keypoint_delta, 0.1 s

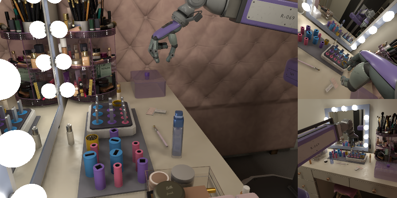R 51 207 851, 0 100 1, -99 0 -14, 25, tips 16 28 121, 24 68 123, 6 68 122, -9 32 78, -18 32 70. Camera 447, 0 40 92, 100 0 0

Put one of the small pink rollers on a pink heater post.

R486511442506501499494501497t500496501i500502500m500502500r500500500l501500500
